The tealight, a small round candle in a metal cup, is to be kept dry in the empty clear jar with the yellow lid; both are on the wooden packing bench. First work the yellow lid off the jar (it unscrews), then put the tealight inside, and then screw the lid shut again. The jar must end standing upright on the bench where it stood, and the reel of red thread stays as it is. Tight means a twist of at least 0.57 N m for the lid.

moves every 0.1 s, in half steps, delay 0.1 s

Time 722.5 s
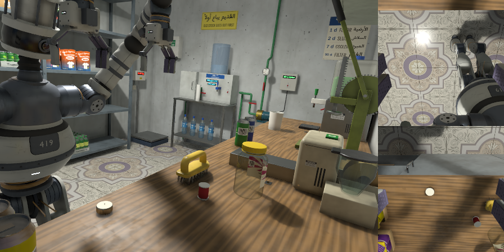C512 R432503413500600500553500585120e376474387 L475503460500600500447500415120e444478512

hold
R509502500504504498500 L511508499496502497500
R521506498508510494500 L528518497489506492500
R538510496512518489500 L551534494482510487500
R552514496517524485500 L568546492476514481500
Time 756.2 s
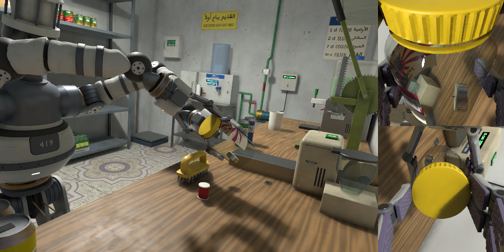C512 R516533413578557525554418518067e405502384 L533546416555520419445582482083e467504512

R503502501557542518500
R503502501543532514500
R501500502535526511500
R501500502530522509500
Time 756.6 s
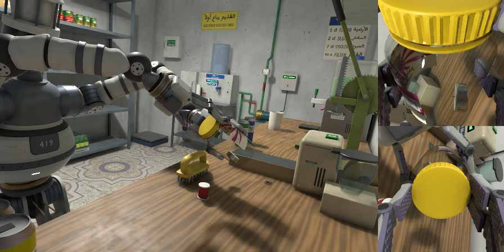C512 R516534413578557525562428470067e404500386 L533546416555521419445582484083e467504512

R503500501524518508500
R503500501518514504500
R503500501513510503500
R503500501511508503500
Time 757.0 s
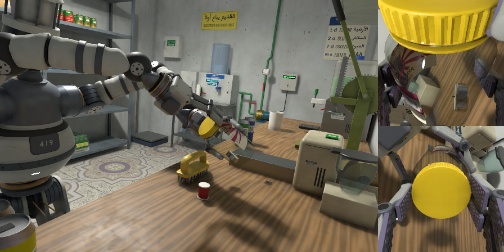C512 R516533413578557525562436454067e404500387 L533546416554522419444582485083e467504513

hold
R502500499510508502500
R502500499510508502500
hold
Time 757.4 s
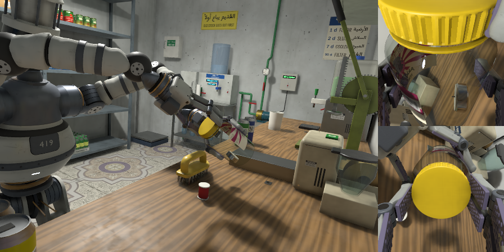C512 R516534413578557525561437452067e404499387 L533546416554522419444582485083e467504513

R503500501
hold
hold
R503500501505504502529
hold
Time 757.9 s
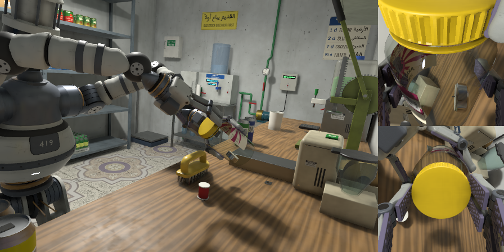C512 R516534413578557525561438451067e404499387 L533546416554522419444582485083e467504513

hold
hold
hold
hold
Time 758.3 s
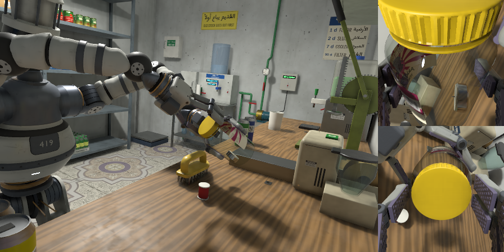C512 R516534413578557525561439449089e405500387 L533546416555520419445582483083e467504512

R499500498503502501500
hold
R491492496
R473480491
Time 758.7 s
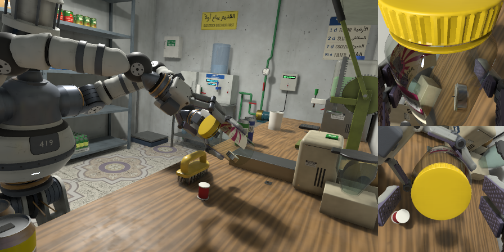C512 R516534413578557525561440448096e404500387 L533546416556520419446582482083e467504512

R453464484 L503500501498500505500
R438456480 L512502501495500512500
R433452479 L524506503493500522500
R433452479 L534512505489500531500
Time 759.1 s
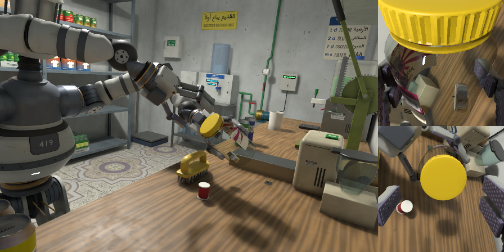C512 R506526410579557525560440447096e397491383 L535546416554521419441579481083e468505513

R441454481e443464469 L539512507488500538500e513548516
R454466485 L543512509486498539500e524600519
R470482491 L547512512485498541500e522602507
R487482497 L550500519482498543500e512586498
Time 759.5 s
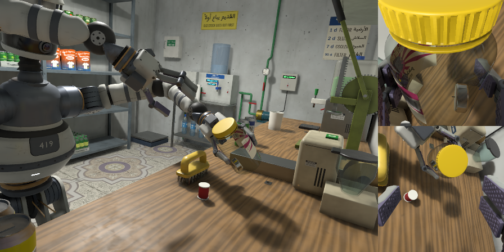C512 R496519406578557525560440447096e386483377 L542549416550528418425561475083e472518515

L539524514484500542500e511562478
L534534505486498539500
R501500497 L530530502485498537500
L524528503485498537500
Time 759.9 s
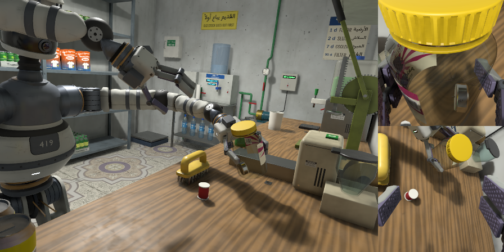C512 R495518406578557525561440448096e384482377 L550554418541532415411534470083e475532512

L515536503487500536500
L512544501488498538500
L506546499489498531500
L502544499494498519500
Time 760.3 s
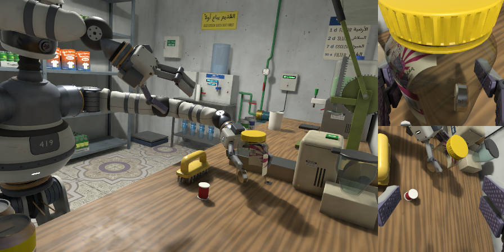C512 R495518406578557525561440448096e384482377 L553561419532534412406507468083e476538504

L500538500497498508500
L500530500
L500520500
hold
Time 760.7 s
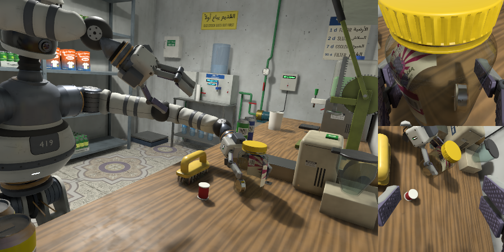C512 R495518406578557525561440448096e384482377 L553568419531534411406500467083e476542501

hold
hold
L500502500500502500537
hold
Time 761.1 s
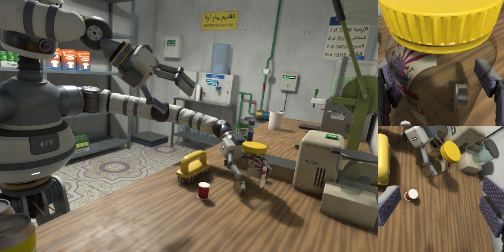C512 R495518406578557525561440448096e384482377 L553569419531534411406500467083e476543501

hold
hold
hold
hold
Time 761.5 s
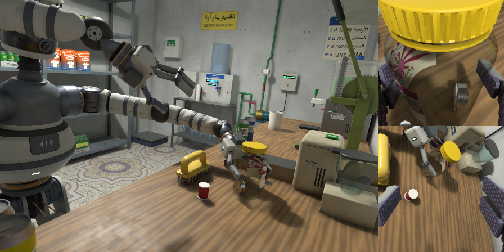C512 R495518406578557525561440448096e384482377 L553569419530534411405500468097e476543501

hold
hold
L499498503
L493492522
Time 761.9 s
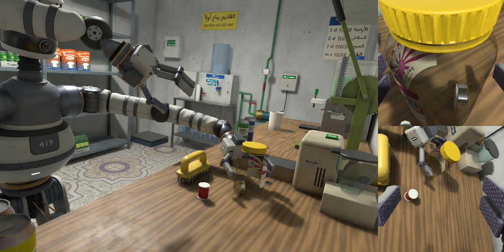C512 R495518406578557525561440448096e384482377 L553569419530534411405500468120e476543501

L484482547
L473468575
L468458591
L466444596
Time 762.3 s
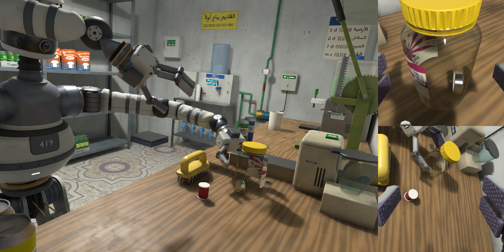C512 R495518406578557525561440448096e384482377 L550564429531534411406500467120e475541513

L469436588
L476438567
L484454542
L492474520
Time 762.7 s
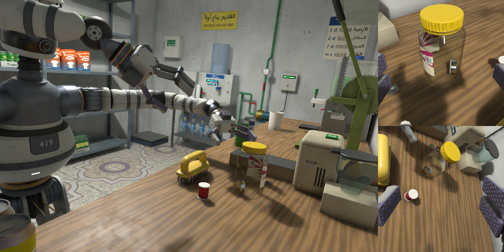C512 R495518406578557525561440448096e384482377 L544553445531534411406501467120e469534530

hold
L500498500
L500498500
hold
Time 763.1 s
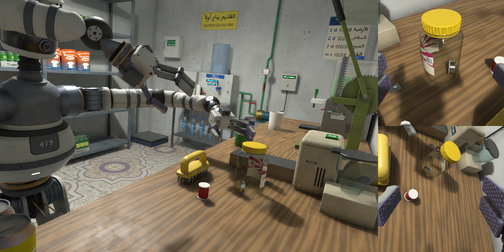C512 R495518406578557525561440448096e384482377 L544551446531534411405500468120e468533532

hold
hold
hold
hold
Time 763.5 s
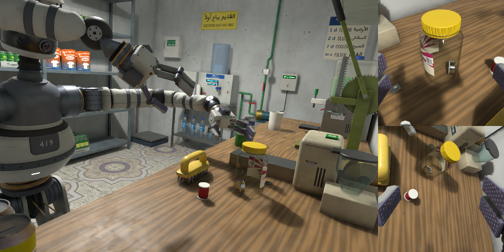C512 R495518406578557525561440448096e384482377 L544551446530534411405500468120e468533532

hold
hold
hold
hold
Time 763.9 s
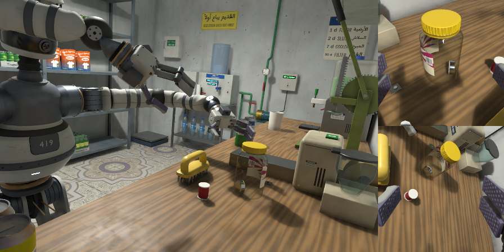C512 R495518406578557525561440448096e384482377 L544551446530534411405500468120e468533532

done
